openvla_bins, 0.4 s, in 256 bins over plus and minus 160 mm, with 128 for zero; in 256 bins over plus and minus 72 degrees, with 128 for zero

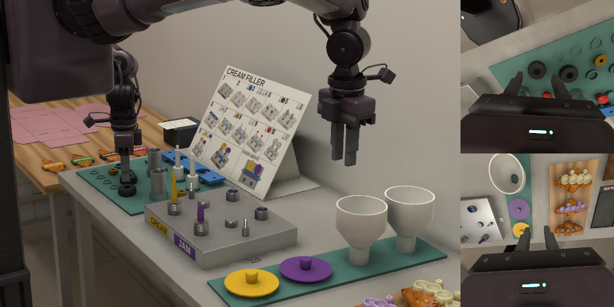R 211 5 1401, 1 94 33, 51 28 -81, 28. L -273 49 1968, 0 94 33, -12 -33 94, 60. Base. Camera 1613, -1 -94 -33

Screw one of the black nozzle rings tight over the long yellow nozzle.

128 128 128 128 128 128 64 128 136 130 128 128 127 138 128 128 128
